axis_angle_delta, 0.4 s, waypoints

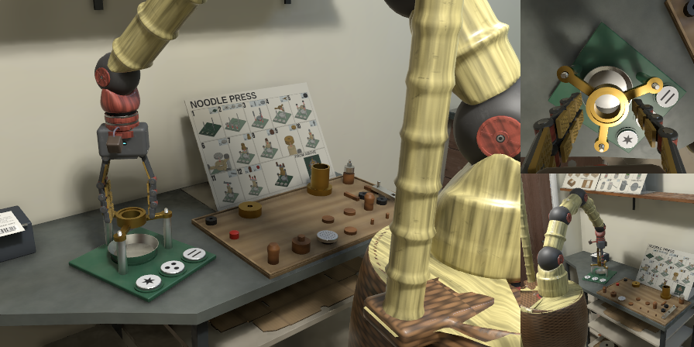R 575 397 917, -1 -1 -100, -33 -95 1, 72. Base. Camera -429 566 1372, 85 -39 -35, -41 -91 1

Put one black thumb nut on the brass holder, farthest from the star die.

position: 0.0 -1.1 3.0; rotation: 0.22 -0.14 0.96 0.5
base: 0.1 0.0 0.0
